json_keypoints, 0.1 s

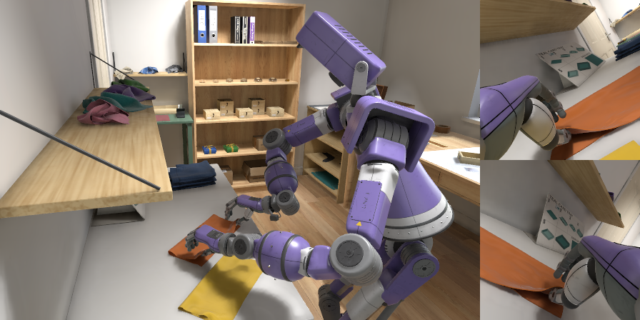R 472 -34 834, 57 -8 -81, 78 -26 57, 21, tips 15 29 125, 21 63 125, 4 66 125, -13 65 122. L 548 162 834, 48 -33 -82, -75 34 -57, 21, tips 15 -28 124, 21 -64 125, 4 -65 125, -13 -65 122. Base. Camera 324 1064 1460, 10 -94 -33, -99 -12 2
{"right": {"points": [403.0, -24.3, 931.8, 456.0, -28.6, 822.3, 487.8, -39.1, 845.7], "thumb": [14.9, 28.7, 124.5], "index": [21.4, 63.2, 125.0], "middle": [3.9, 65.6, 125.2], "ring": [-12.7, 65.2, 122.2]}, "left": {"points": [490.8, 201.0, 931.8, 532.7, 168.6, 822.2, 563.4, 154.6, 845.8], "thumb": [14.9, -28.3, 124.0], "index": [21.0, -64.0, 125.0], "middle": [4.2, -65.0, 124.7], "ring": [-12.5, -64.7, 121.9]}, "base": [0.0, 0.0, 0.000]}

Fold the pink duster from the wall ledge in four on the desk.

{"right": {"points": [403.0, -24.2, 932.8, 453.4, -27.7, 821.4, 490.4, -40.0, 848.7], "thumb": [14.7, 25.0, 124.5], "index": [21.4, 67.2, 125.0], "middle": [3.8, 68.4, 125.4], "ring": [-12.5, 68.3, 121.7]}, "left": {"points": [490.8, 201.0, 932.8, 530.2, 169.7, 821.3, 565.9, 153.4, 848.7], "thumb": [14.9, -26.3, 124.0], "index": [21.0, -68.0, 125.0], "middle": [3.9, -67.8, 125.2], "ring": [-12.5, -68.1, 121.9]}}
